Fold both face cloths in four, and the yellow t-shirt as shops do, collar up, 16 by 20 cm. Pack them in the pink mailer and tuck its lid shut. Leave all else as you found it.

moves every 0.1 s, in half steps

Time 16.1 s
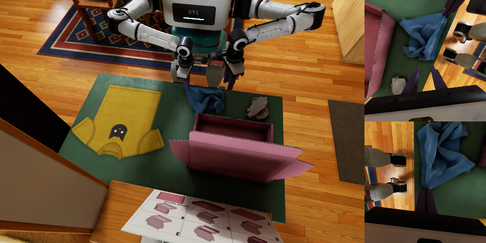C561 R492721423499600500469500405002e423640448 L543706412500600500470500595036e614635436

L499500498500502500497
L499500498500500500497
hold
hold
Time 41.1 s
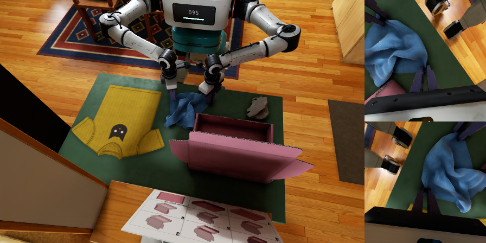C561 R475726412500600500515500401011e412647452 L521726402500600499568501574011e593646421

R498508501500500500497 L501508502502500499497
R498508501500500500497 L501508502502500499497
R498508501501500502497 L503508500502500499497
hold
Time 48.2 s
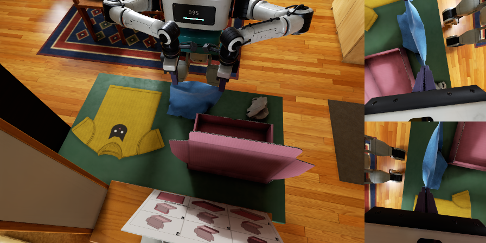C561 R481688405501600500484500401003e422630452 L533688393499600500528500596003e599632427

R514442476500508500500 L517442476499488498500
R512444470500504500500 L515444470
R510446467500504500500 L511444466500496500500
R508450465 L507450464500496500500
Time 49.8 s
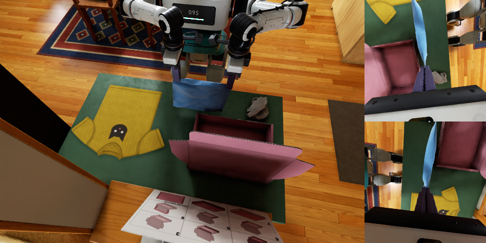C561 R484669393500600500479500402003e440624450 L536669382500600500521500598003e591625427

hold
hold
hold
hold
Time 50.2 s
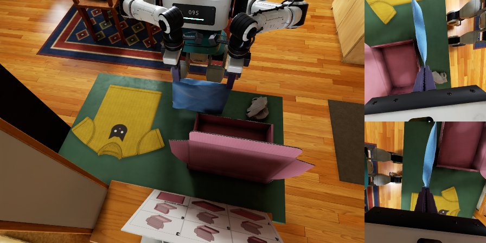C561 R484669393500600500479500402003e440624450 L536669382500600500521500598003e591625427

hold
hold
hold
hold
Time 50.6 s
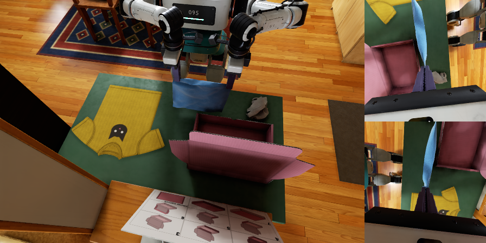C561 R484669393500600500479500402003e440624450 L536669382500600500521500598003e591625427

hold
hold
R502500509 L503500508
R505500519 L505500519
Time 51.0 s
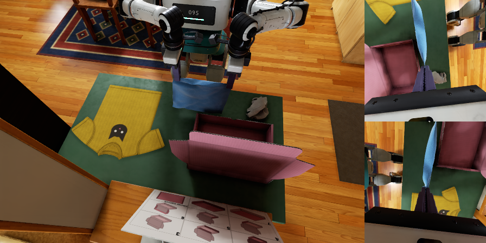C561 R485669394500600500479500402003e440624450 L537669383500600500521500598003e592625428

R508498532 L507500535e526494513
R510498545 L510500545e532494518
R510500551e467484516 L511500550e534498517
R510500551500502500500 L510500551e531500516
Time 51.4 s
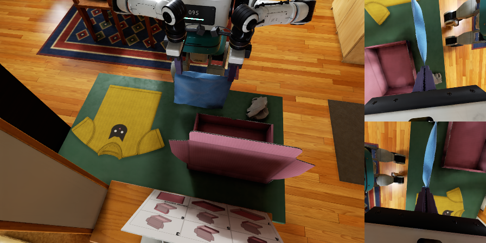C561 R487669404500600500478500402003e433621453 L539669393500600499521501598003e599624431

R510500551 L510500551
R513500551 L513500551
R511500550 L513502551
R511502550 L511502550
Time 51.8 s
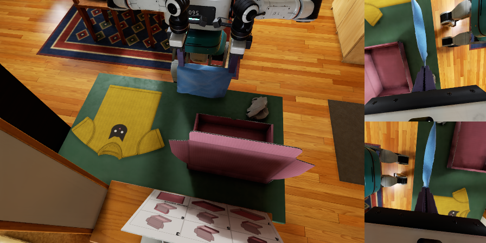C561 R489669415500600499478500402003e428619455 L541670404500600499521501598003e605625435

R511504550 L510506548
R510508548 L511508550
R510510545 L510510545e521500517
R510510541 L508510539e517498515
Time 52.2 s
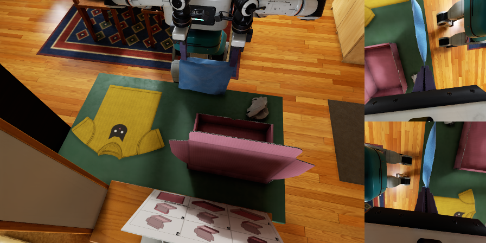C561 R492671426500600500478500402003e425618457 L543671414500600499521501598003e611626438

R505508529 L505508529
R504506518 L504506518
L502502509
hold
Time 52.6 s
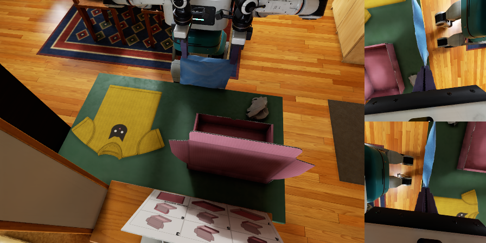C561 R492672429500600500478500402003e424618458 L544672418500600500521500598003e613626440

R501500502
hold
hold
R498506494 L499506496
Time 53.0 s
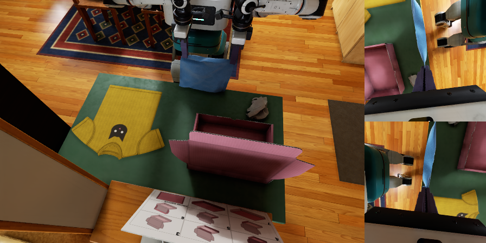C561 R492672429500600500478500402003e424618458 L544672418500600500521500598003e613626440

R496512488 L498512488
R497520480 L495520478502500499500
R494526474498498501500 L493528472
R494530469 L494530469
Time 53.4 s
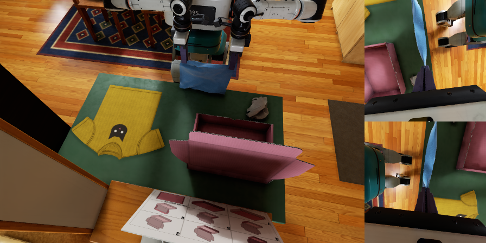C561 R491677424500600500479500402003e424620456 L543677413500600501521499598003e611628437

R492530468 L494530467
R494530469 L492528468
R494530469 L492528468
R492528468 L492528468
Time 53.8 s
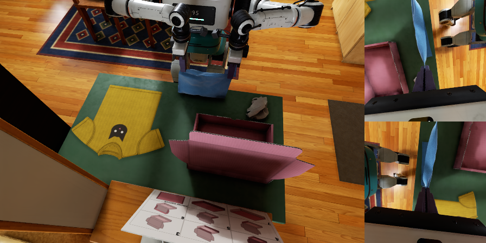C561 R490684417500600500479500402003e424624454 L541684406500600501521499598003e609630434

R492528468 L494528469e490504490
R492528468 L494528469
R492528468 L492528468
R494528467 L494528467
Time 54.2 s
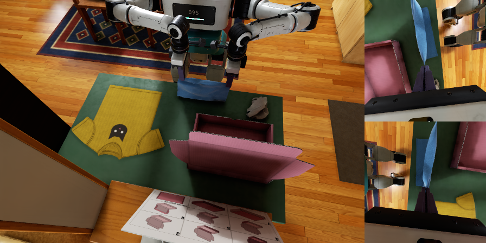C561 R488690410500600500479500402003e425628451 L540690399500600501521499598003e607632432

R494528467 L494528467
R492526468 L492528468
R492526468 L492528468
R494526467 L492526468
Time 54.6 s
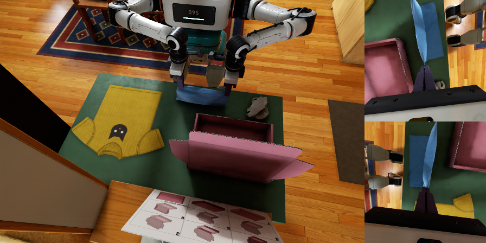C561 R487696403500600500479500402003e427632449 L538696391500600501521499598003e603635428

R494526467 L493526465
R491526466 L493526465
R491526466 L493526465e481506489
R494526467 L492526468
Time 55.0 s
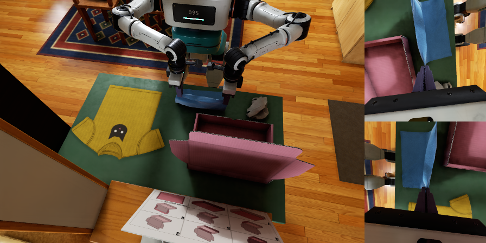C561 R485702396500600500479500402003e430636447 L537702384500600501521499598003e599637425

R494526467 L492524468
R492522468 L494522469
R493520472 L493520472
R494514479 L495514478
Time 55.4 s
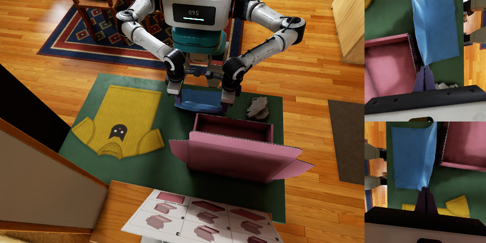C561 R484706390500600500479500402003e433640445 L535706378500600501521499598003e595640423

R497510487 L497510487
L498504494
hold
hold
hold
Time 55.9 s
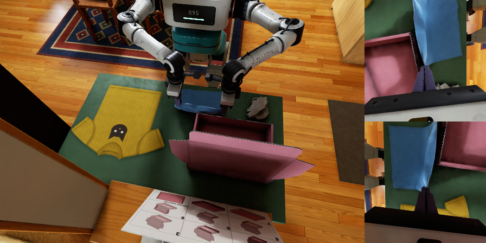C561 R483707388500600500479500402003e434641445 L535707376500600501522499598003e594640422

R500498503 L501498507
R498498507 L501496514
R497496512500498500500 L501494524500498500500
R496494518500496500500e487488506 L502496532500496500500
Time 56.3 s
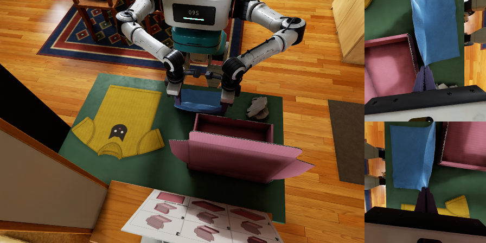C561 R483707389500600499480499402003e432641445 L535707379500600500521500598003e596640423

R497496522502496499500e484490505 L505498535500494500500
R499498524502496499500e484492505 L505498535
R499500521502496499500 L503498533500496500500
R499502521500496500500 L503500533500496500500
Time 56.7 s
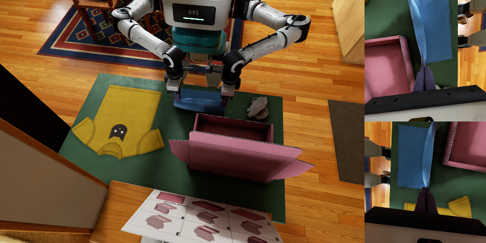C561 R483706394500600500483500402003e428639447 L536706387500600500517500598003e600639425

R499506524501496502500 L503506533501496502500e516494510
R500510526501496502500 L503512533501496502500
R500514526 L504514530500496500500
R500520526502496499500 L504518530502496499500
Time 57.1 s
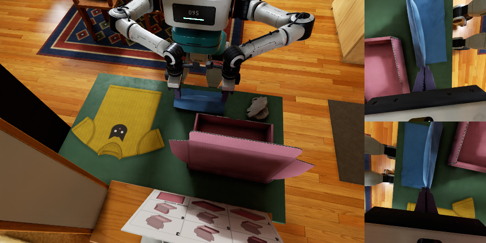C561 R483708400500600500485500401003e425639448 L537708394500600499514501599003e604639428

R501524527502496499500 L502522529502496499500
R501524527500496500500 L502524529500496500500
R500522526 L504524528
R501522524500498500500 L503522526500498500500
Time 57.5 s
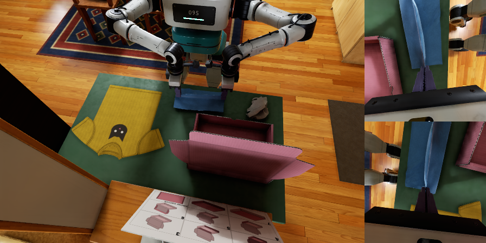C561 R483713405500600500488500401003e421640449 L537713400500600499512501599003e607641429

R503524523 L503524526
R500524523 L503524526
R500524523 L503526523
R502526522 L502526522503498500500
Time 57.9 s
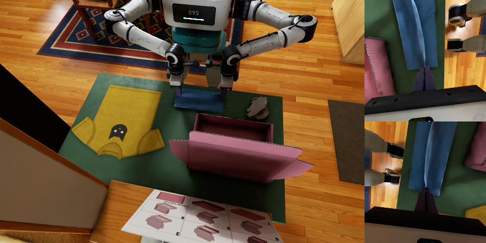C561 R483718410500600500489500401003e419642449 L538719406500600499511501599003e609643429

R502526519500498500500 L503526520
R501524517 L504524518
R500518513 L502516512
R501510507 L501510507
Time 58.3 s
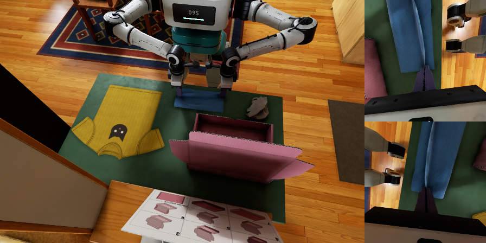C561 R483723414500600500490500401003e418644449 L538723409500600500510500599003e610645429

hold
R498502501
L500500500
R500500500
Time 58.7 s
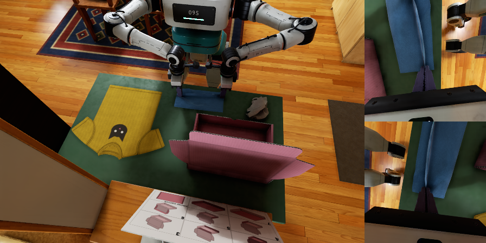C561 R483724415500600500490500401003e418644449 L538724410500600500510500599003e610645429

hold
R500500500
hold
R500500500500500500508 L500500500499500498508
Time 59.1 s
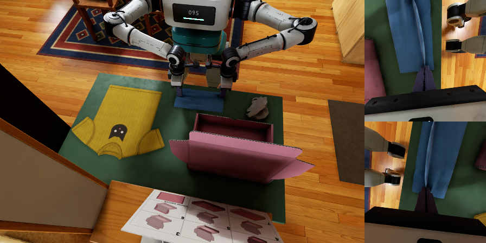C561 R484724414500600500490500401003e418644449 L538724410500600500510500599003e610645429

R501500504 L501500504
R500500510500500500534 L502502512500500500534e502492503
R501500517 L502500519
R503498523500500500540 L503498523500500500520
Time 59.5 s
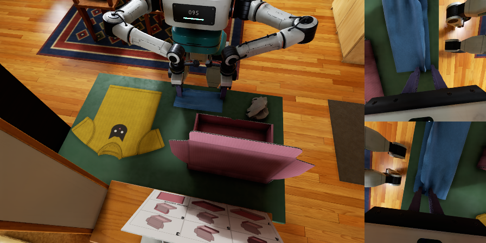C561 R484724417500600500490500401032e417644450 L538724413500600500510500599046e610644430

R503494523501500502527 L502494522
R501488517 L502488516
R499484508 L502482509
R497480502 L501480502
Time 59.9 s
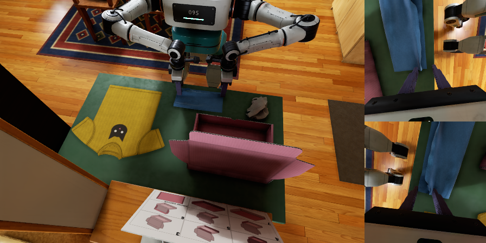C561 R484721420500600500490500401048e416642450 L539721416500600500510500599048e612643431

R496478501 L503478498
R494476499 L505476496
R496472498 L505474493
R495470497 L505470493500500500503
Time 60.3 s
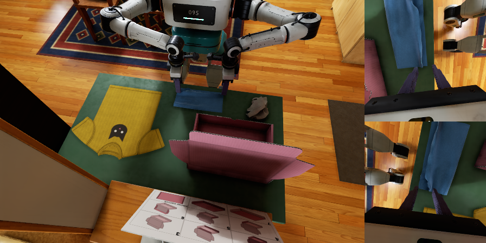C561 R483716420500600500490500401048e415640451 L540716414500600500511500599048e612642432

R495470497 L507470492
R495470497 L508470491
R495476497 L507476492
R496484498e499486506 L505484493
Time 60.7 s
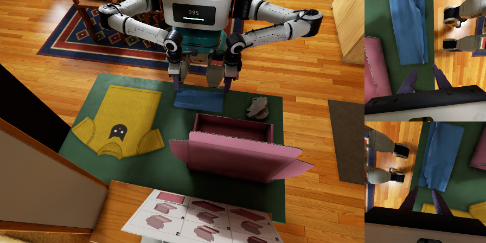C561 R482710419500600500490500401048e415637453 L541710413500600500511500599051e614640433

R499492498
L500498500
hold
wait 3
B503500500
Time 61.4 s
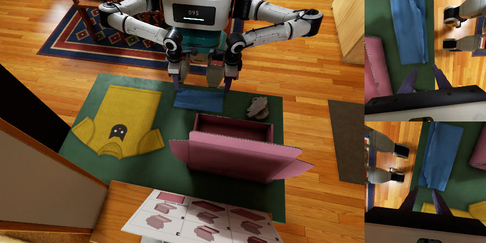C561 R481709419500600500490500401048e415636453 L541709413500600500511500599051e614640434

B514500500
B529500500
B542500500
B546500500
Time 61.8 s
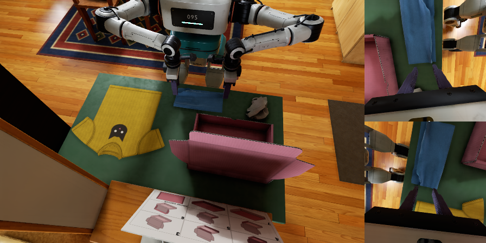C561 R479709409500600500490500401048e413636442 L539709402500600500511500599051e611640423

B539500500
B525500500
hold
hold
